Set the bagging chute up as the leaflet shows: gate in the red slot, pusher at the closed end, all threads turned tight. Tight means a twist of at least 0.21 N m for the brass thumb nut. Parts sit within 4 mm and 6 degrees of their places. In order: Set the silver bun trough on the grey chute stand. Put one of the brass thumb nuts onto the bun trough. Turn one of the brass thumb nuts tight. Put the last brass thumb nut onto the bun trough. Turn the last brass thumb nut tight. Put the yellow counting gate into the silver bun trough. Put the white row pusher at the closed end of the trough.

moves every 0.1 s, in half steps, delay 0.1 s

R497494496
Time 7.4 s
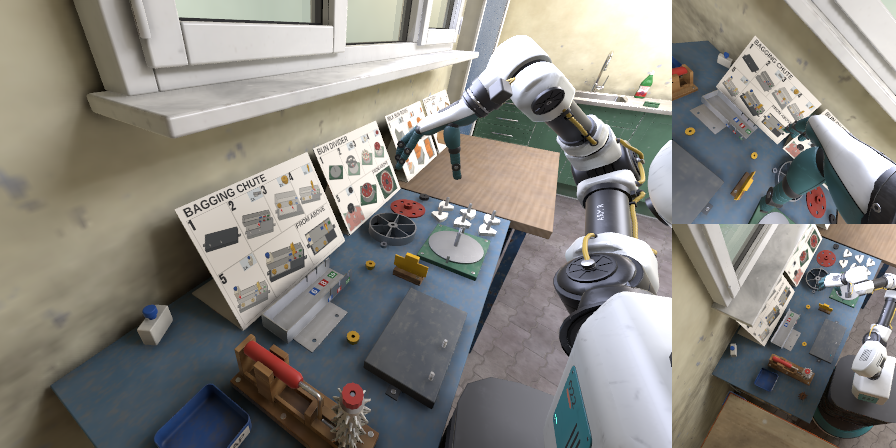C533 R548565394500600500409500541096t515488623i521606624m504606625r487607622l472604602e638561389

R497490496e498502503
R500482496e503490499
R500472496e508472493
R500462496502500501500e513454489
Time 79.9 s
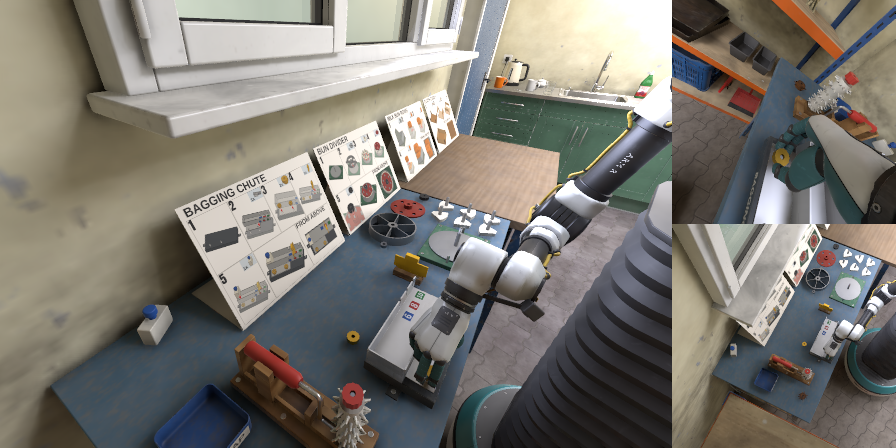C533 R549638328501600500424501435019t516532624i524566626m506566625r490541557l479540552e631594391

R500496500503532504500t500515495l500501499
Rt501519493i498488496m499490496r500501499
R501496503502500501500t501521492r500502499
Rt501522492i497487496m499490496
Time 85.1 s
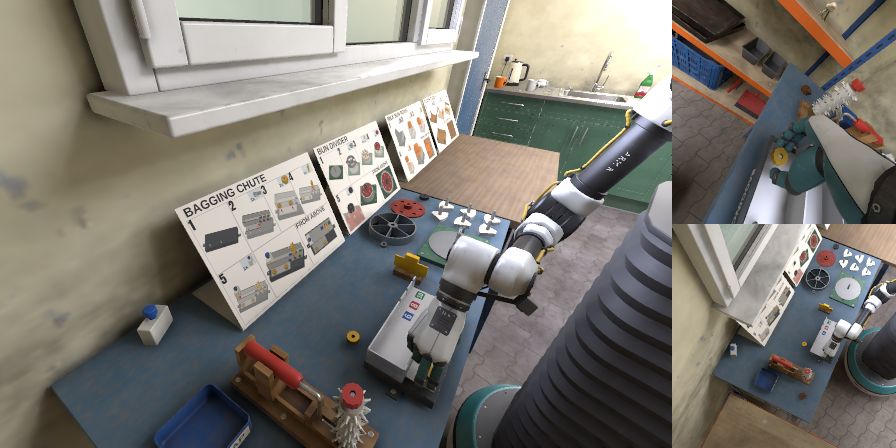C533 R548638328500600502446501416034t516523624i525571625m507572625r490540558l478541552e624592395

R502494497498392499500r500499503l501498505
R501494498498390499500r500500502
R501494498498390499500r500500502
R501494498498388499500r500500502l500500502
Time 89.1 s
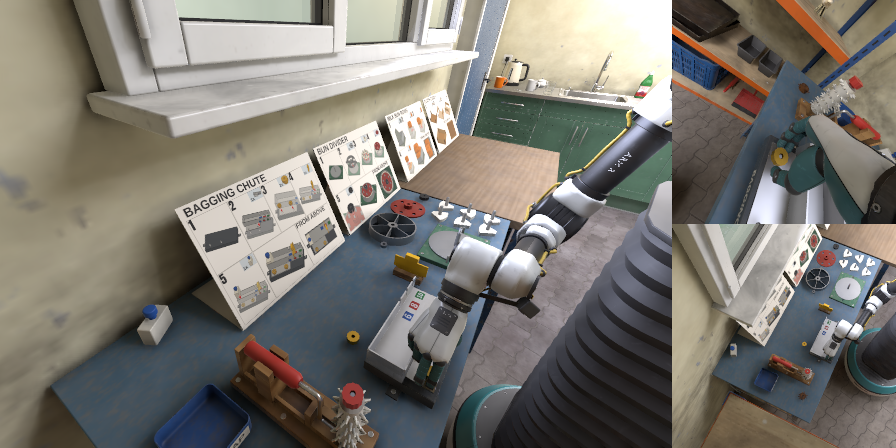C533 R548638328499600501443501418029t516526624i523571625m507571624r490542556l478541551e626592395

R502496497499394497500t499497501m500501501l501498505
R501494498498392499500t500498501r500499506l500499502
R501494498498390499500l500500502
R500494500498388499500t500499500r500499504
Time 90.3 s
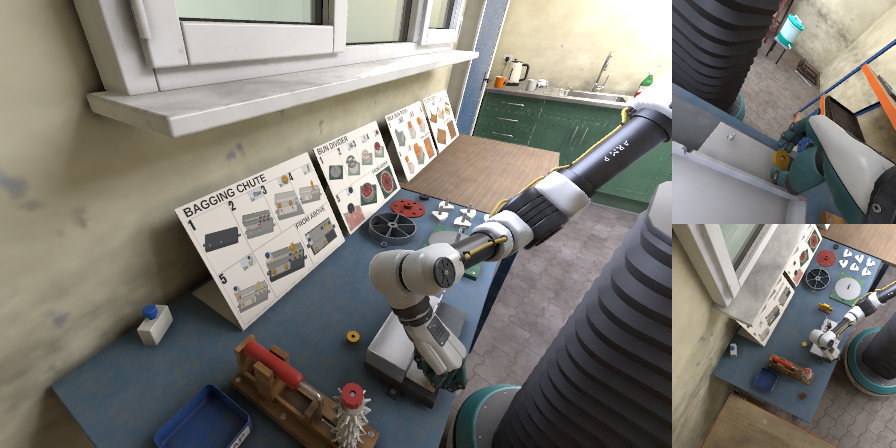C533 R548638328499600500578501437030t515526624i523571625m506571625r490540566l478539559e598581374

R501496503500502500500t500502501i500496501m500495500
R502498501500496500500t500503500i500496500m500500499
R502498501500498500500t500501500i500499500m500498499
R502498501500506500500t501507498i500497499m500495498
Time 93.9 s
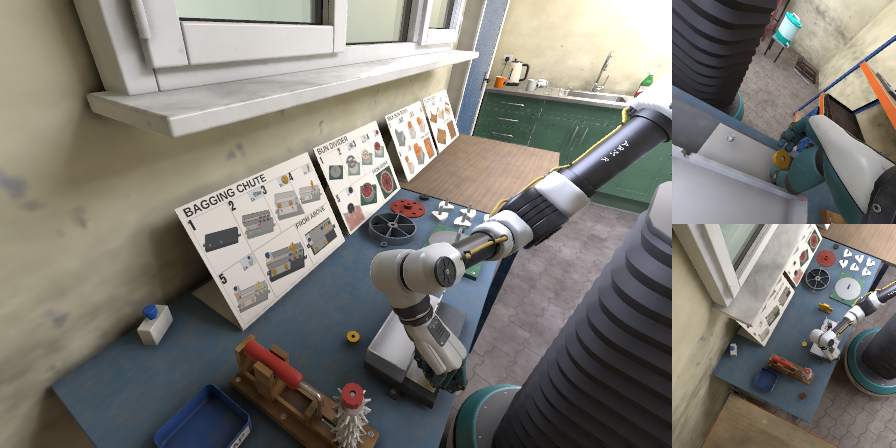C533 R549638328499600500577501436032t517525624i524572625m506572625r490540566l479539559e598581374

Rt497497501m500499500
R499496502498502499500t499502500i500491500m500495500
R498496499498504499500t500504500
Rt500504500i500496500m500495500
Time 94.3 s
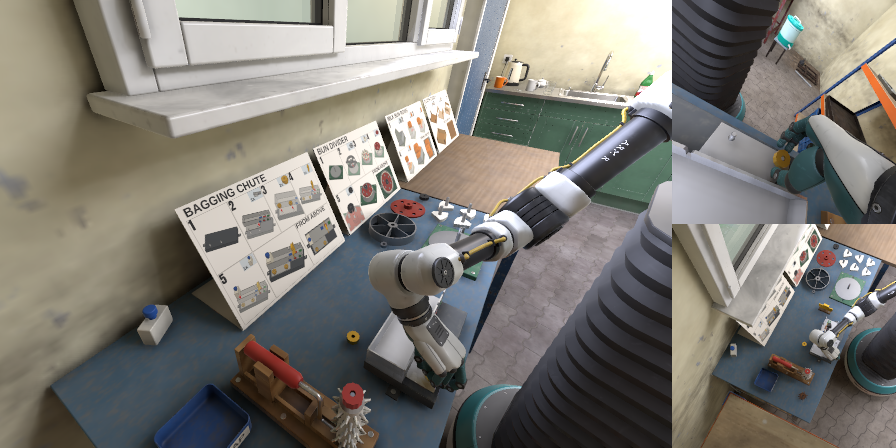C533 R548638328500600501577501436029t515526624i524570625m506570625r490540566l479539559e598581374

R500496500499498502500t500499500m500499500
R502496501t501512496i498494498m500494497r500500499l500500499
R503498499500502500500t503527489i497485495m500486494r500500497l500500498
R503498499500526500500t505537481i497479492m499480490l501500497
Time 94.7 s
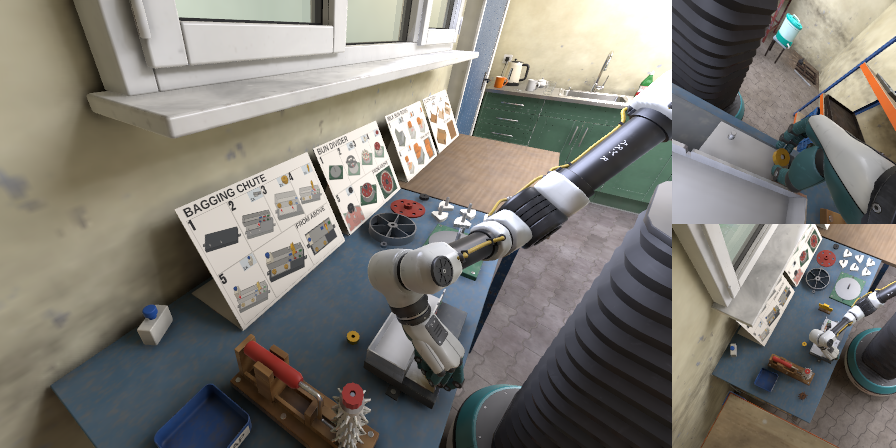C533 R548638328499600500577501436022t515530624i524566625m506568625r490540566l479539559e598581374

R502496501500558500500t504533485i498481494m499482493r500500497l501501497
R502496501499578502500t502525490i498485495m500487495r500500497
R503496499499584502500t502526489r500500497l501501498
R503496499499586502500t503527488i496484494m500485494r500500497l500500498
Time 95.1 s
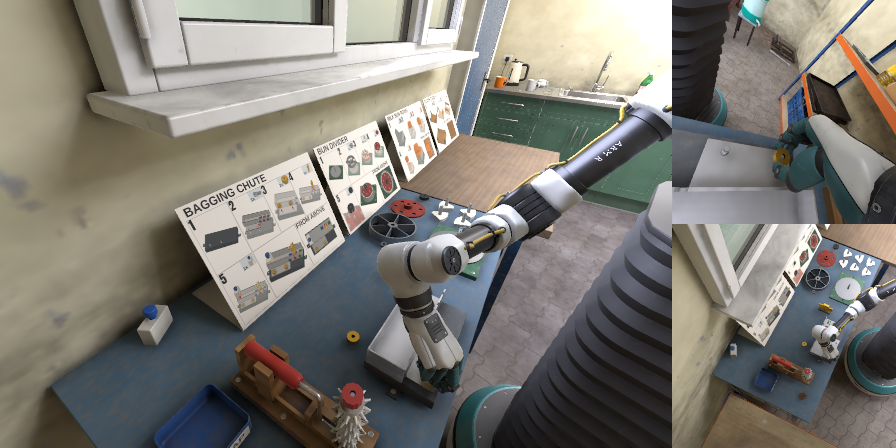C533 R548638328500600501550501413018t516533623i525565625m506567625r490540562l479540555e603583385

R503496499499586502500t504528488r500500497l500500498
R501496498499564502500t503523491i497487496m499487495l500500498
R498496499499530502500t503525490i498485495r500501498l500501498
R498496499
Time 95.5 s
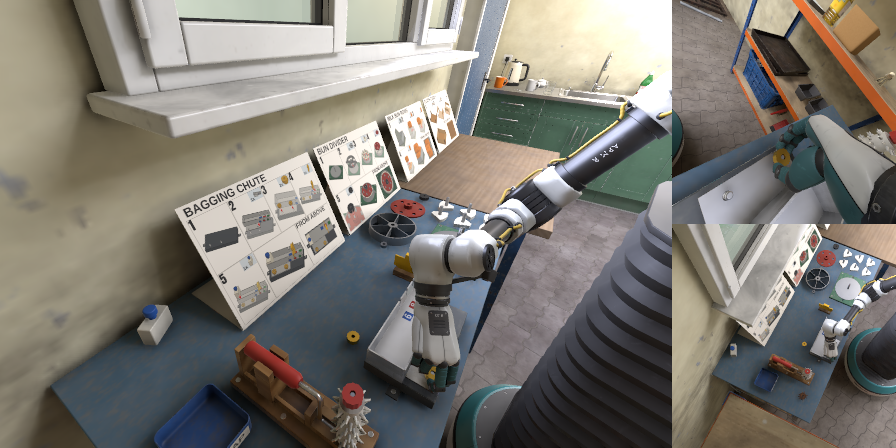C533 R549638328500600501496501400019t515532623i524565625m506567625r490540559l479540553e613587397

Ri497486495r499501499
R498496499500500500500t503523491i497487496m500488495l500501499
R498496499500496500500t501511496i499494498m500494498
R499496497500488500500t500499500i501500500m500501500r501500500l500499500
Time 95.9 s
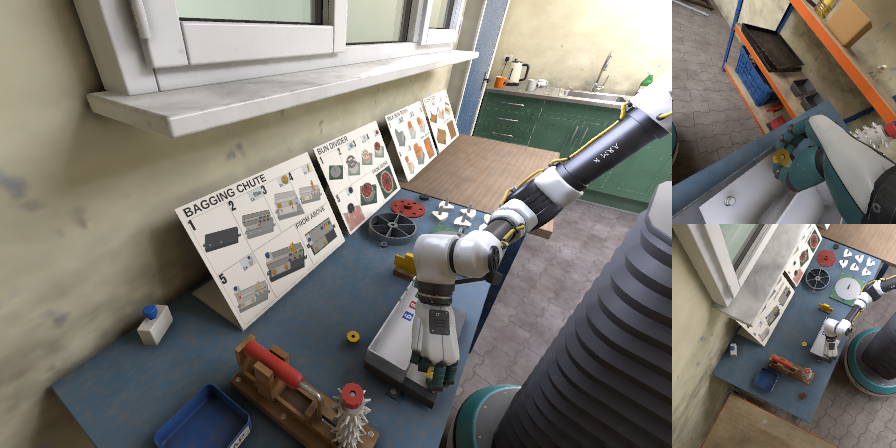C533 R549638328500600500492500400019t515532623i524565625m506567625r490541557l478541551e614587397

R501496498500474500500t500498500i500502500m500502500l500499501
R501496498502458501500t500496500i500504500m500504500
R503496499500462500500t499493500i500506500m500506500r500499502l500500502
Rt499493501i499505500r499500504l501499504
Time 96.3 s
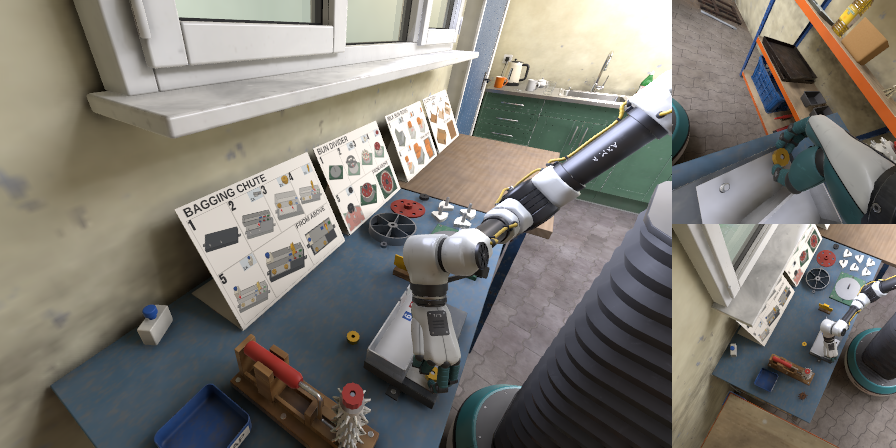C533 R548638328499600500516500401029t515527623i525570625m506572625r491541558l478541552e609585394

Rt500495501i499502500m501500500r499499503l500499502
Rr499501504l501498503
Rt500501500m501499500r500500505l500499505
Rt500512500i500489500m500489500r500500505
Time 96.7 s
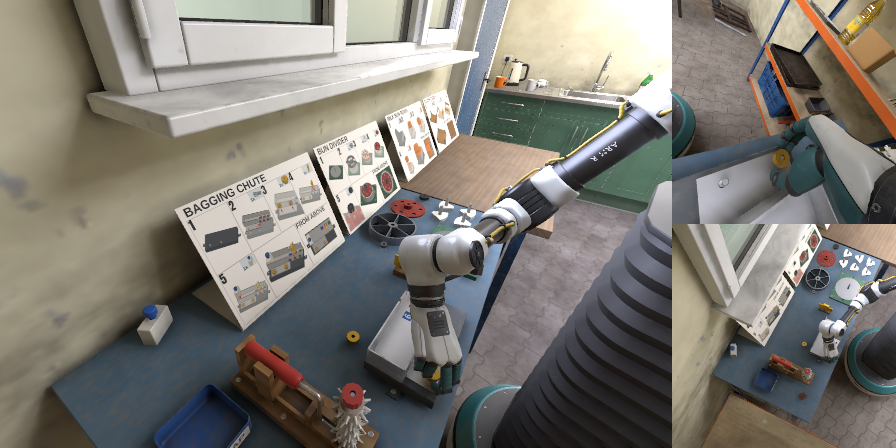C533 R549638328500600500517500401035t515522624i524572625m506572625r490540562l479539556e609585394

Rm500489500
Rt500504500i499495500m500495500
Rt501506497i499500498m499498497r500500499l501501499
Rt502520492i498494497m499492495r500500497l501501497
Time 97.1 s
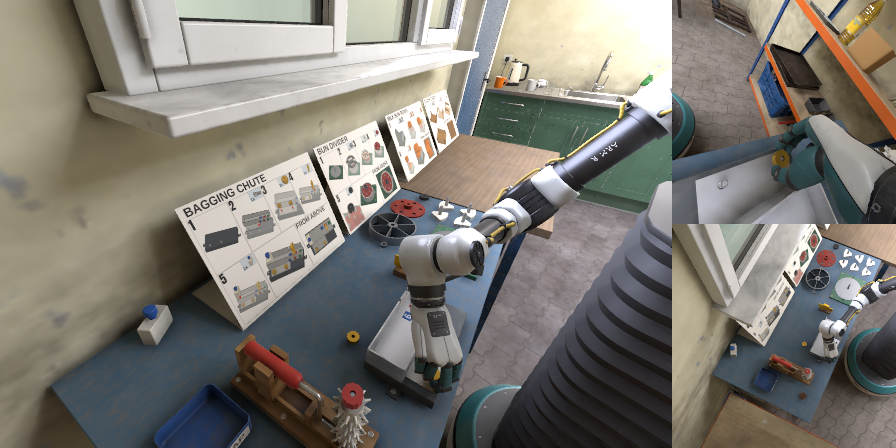C533 R549638328500600500517500401022t515529624i524566625m506567626r490540566l478539559e609585394

Rt504530486i498487495m499486493
R501496498502518501500t503527488r500500497l501500497
R501496498502546501500t502520493i498488497m500487496r500500497
R503496499500566500500t502521492m500486495r500500497l500500498
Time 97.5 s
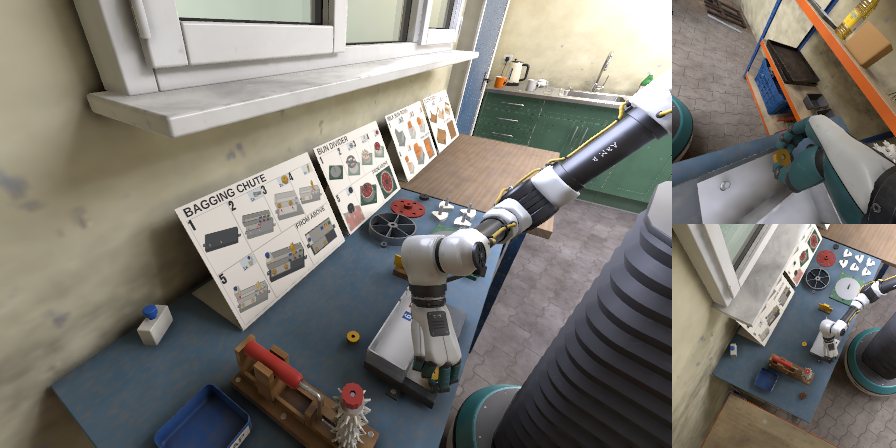C533 R549638328500600500508501400019t515533623i524566624m506568624r490540562l479539556e610586395

R503496499500572500500t503525490i498486496m500485494r500500497l500500498
R503498499502572501500t505528488i498485495m499482493l500500498
R501498498501574503500t507528488r500501497l500501498
R501496498501574503500t509528488l500501498
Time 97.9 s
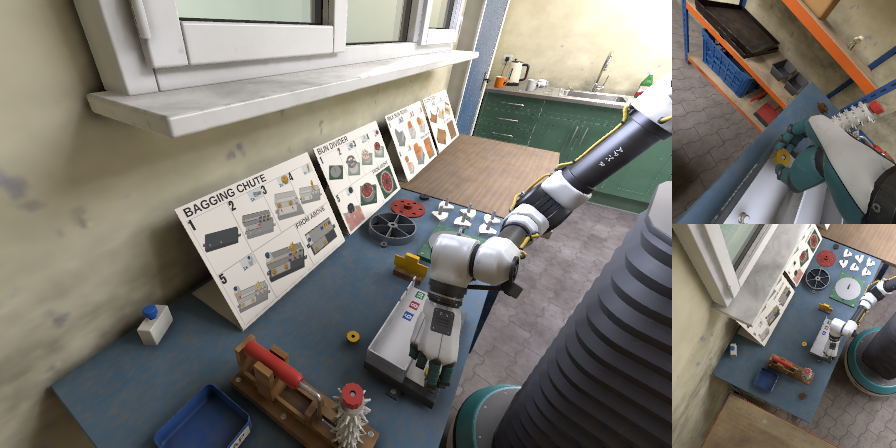C533 R549638328500600500458500409018t510533623i525563624m506568625r490540559l479540554e620590398

R500496500502574501500r500501498
R500496500502572501500
R500496500502574501500t513528488r500501499l500501499
R499496502502556501500
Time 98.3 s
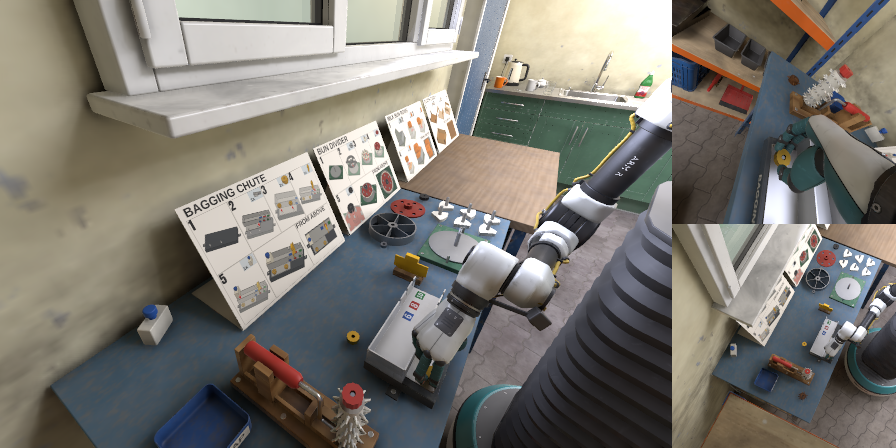C533 R550638327500600500418500442017t507533622i526562624m506568625r490541557l478541552e633595390

R501496503502528501500t516528488m499481492r499501499
hold
hold
Rt508520492i497492497m500486494r500501500
Rt502506499i499498500m500496499r501500500
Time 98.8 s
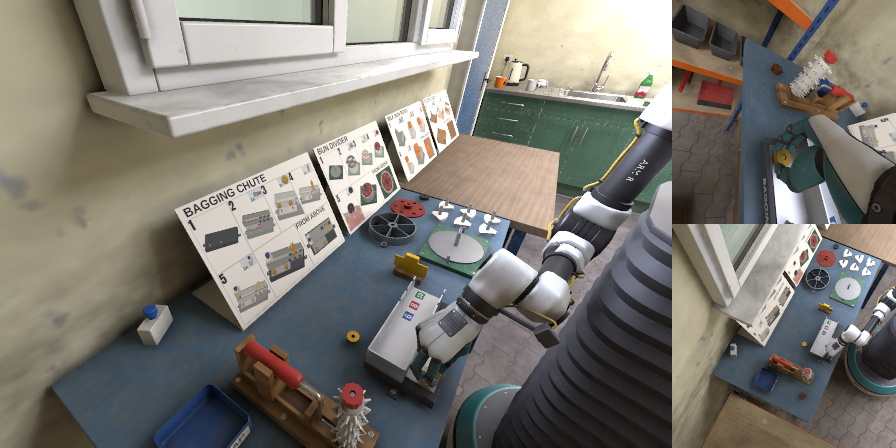C533 R550638327500600499409500458017t512533623i526562624m505568625r490542556l478542551e637596383

Rt500499500i500501500m500501500
Rt500497500i500503500m500503500
Rt500494500i500505500m500505500r499500500
Rt502490501i498507500m501506500r499499502l500499501
Ri498507500m501501500r500498506l501498505
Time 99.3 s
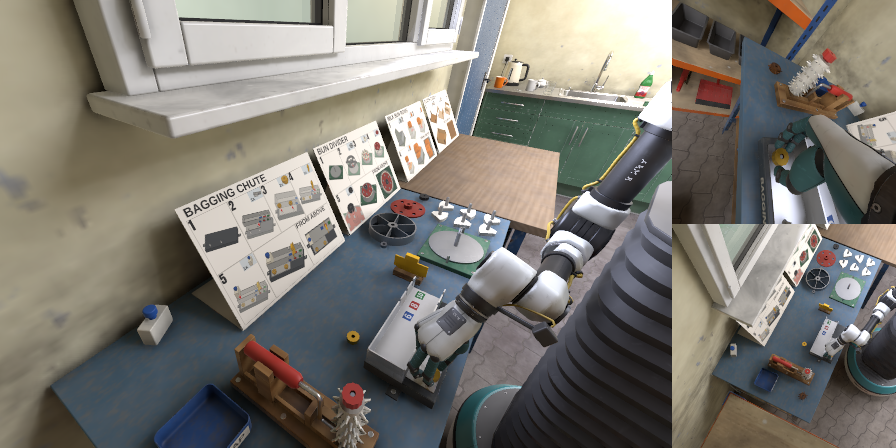C533 R549638328500600500409500459030t512526623i526569625m505574626r490542557l478541551e637596384

Rt502495501i497506501r500499505l500499504
R502492497i498502501
R502474497t501500500i499499500r500500502l500500502
R501454498r500500502
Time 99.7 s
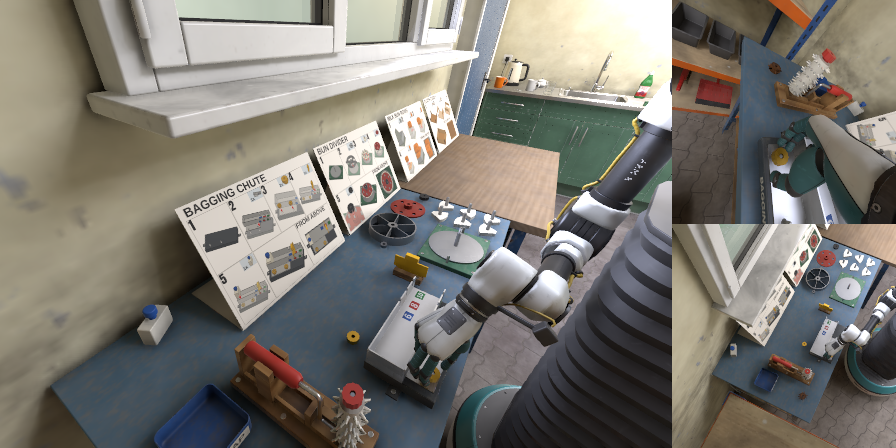C533 R549636328500600500409500459037t514521624i524573626m506573626r490541562l478540556e637596383

R500442500t501500500r500500502
R496436503500498500500r500500502l500500502
R479432513501490498500r500500502
R458436527501480498500r500500502
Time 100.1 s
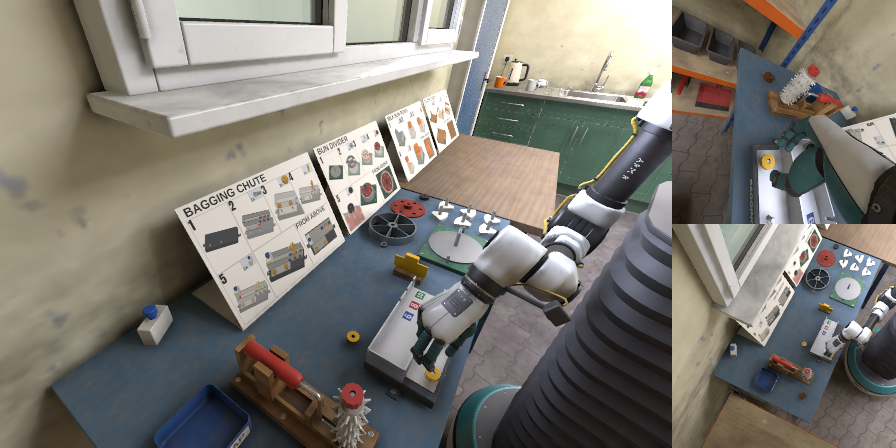C533 R549625328500600500409500458036t515521624i524572625m506573626r490540564l478540558e634596384

R438456541500472500500l501500501
R429476550500466500500
R425490552500464500500
R425496552500464500500l500499501
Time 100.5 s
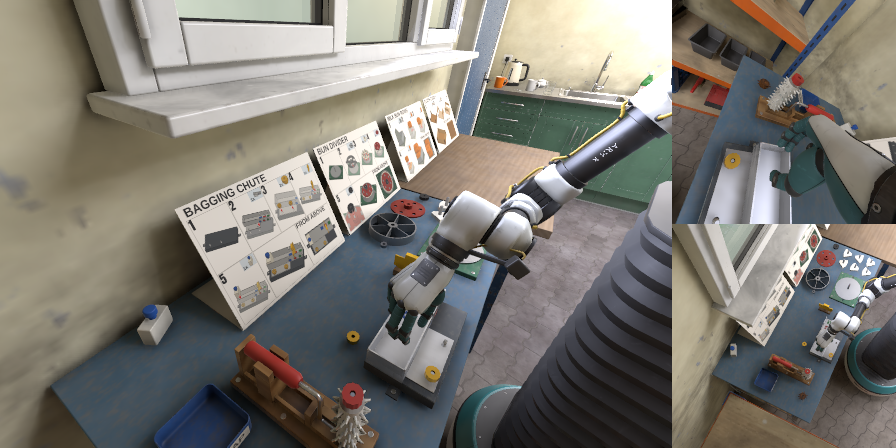C533 R535618338500600501421501439036t515521624i524572625m506573626r490540566l479540559e616587401

R423502551500466500500
R426510550500468500500
R433532545497470501500
R451552534497478501500
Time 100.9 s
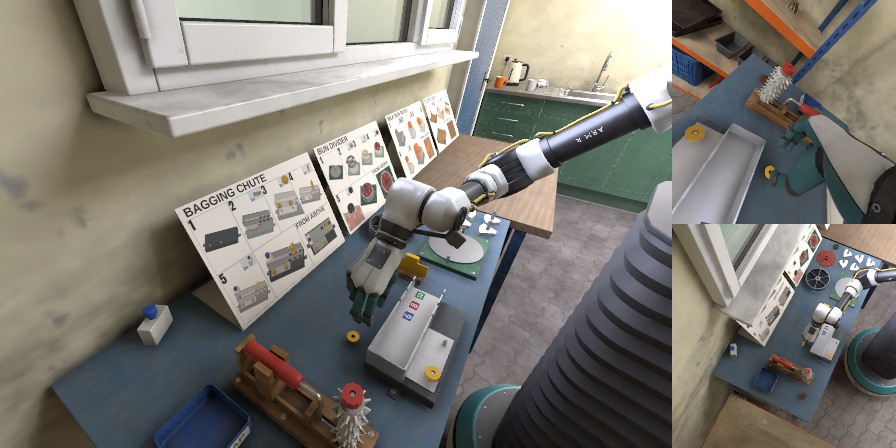C533 R519620348500600501438501422036t515521624i524572625m506573626r490540566l478539560e601574411

R473554519499488502500
R493544505
R500526500502498501500
R503512499
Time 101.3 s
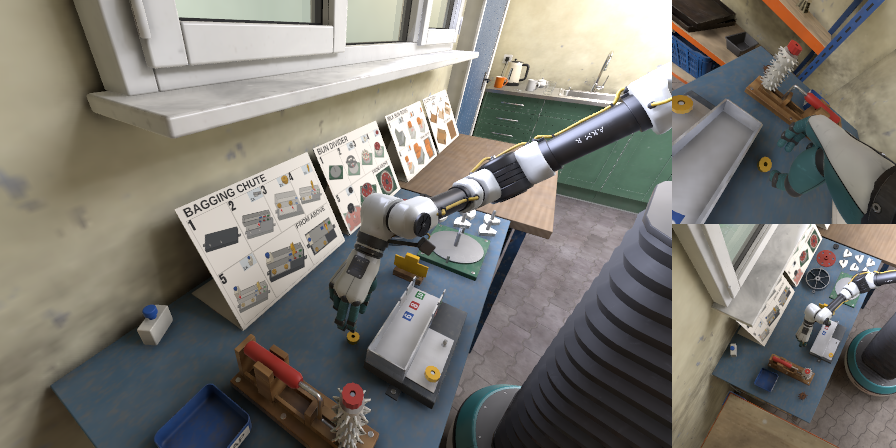C533 R513631352500600500445500417036t515521624i524572625m506573626r490540566l478539560e598574405

hold
hold
R503500499t500498500i500502500m500501499
R503514499t500496500i500504500m500503499
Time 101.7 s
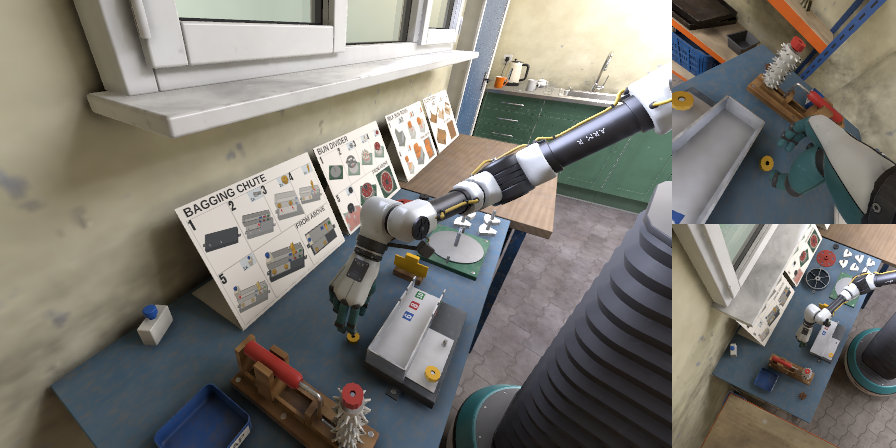C533 R513632352500600501445501416037t515521624i524573625m506573625r490540566l478539560e598575404

R504530500499500502500m500503500
R505542498
R505546498
R504538497500502500500
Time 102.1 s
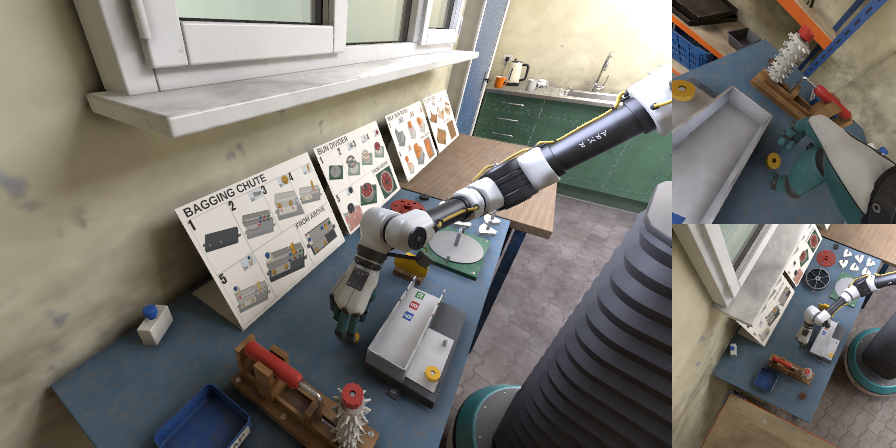C533 R514641352500600500445500416043t515518624i524576625m506576625r490540566l478539560e599577400

R503524499
R501512498
R502506501
R502502501
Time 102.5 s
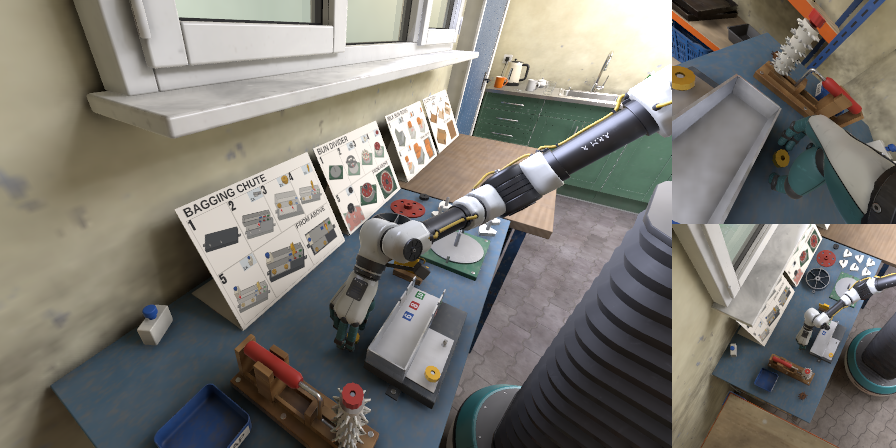C533 R514645352500600500444500417044t515518624i524576625m506576625r490540566l478539560e600578398

hold
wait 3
Rt500506500i500495500m500494500
Rt500512500i500489500m500488500
Rt500512500i500489500m500488500
